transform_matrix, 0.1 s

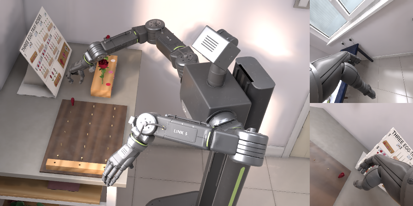R 501 -481 135, 0 0 -100, 93 -37 0, 27, tips 13 20 104, 20 59 105, 5 59 105, -8 34 55, -18 33 50. L 484 272 353, 0 0 -100, -94 -34 0, 81, tips 13 10 103, 18 -89 104, 3 -90 105, -11 -90 102, -24 -88 86. Base. Camera 726 1116 1402, -28 -71 -65, -95 29 10
right matrix: 0.367 0.930 -0.003 0.501 0.930 -0.367 0.002 -0.481 0.001 -0.003 -1.000 0.135; gripper: 0.027; thumb: 0.013 0.020 0.104; index: 0.020 0.059 0.105; middle: 0.005 0.059 0.105; ring: -0.008 0.034 0.055; little: -0.018 0.033 0.050
left matrix: 0.338 -0.941 -0.002 0.484 -0.941 -0.338 0.000 0.272 -0.001 0.002 -1.000 0.353; gripper: 0.081; thumb: 0.013 0.010 0.103; index: 0.018 -0.089 0.104; middle: 0.003 -0.090 0.105; ring: -0.011 -0.090 0.102; little: -0.024 -0.088 0.086
base: 0.000 0.000 0.000

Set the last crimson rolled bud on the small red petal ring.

right matrix: 0.372 0.928 0.004 0.521 0.928 -0.372 0.000 -0.460 0.001 0.004 -1.000 0.098; thumb: 0.013 0.019 0.105; index: 0.020 0.060 0.105; little: -0.018 0.033 0.049
left matrix: 0.338 -0.941 -0.003 0.484 -0.941 -0.338 0.000 0.272 -0.001 0.003 -1.000 0.352
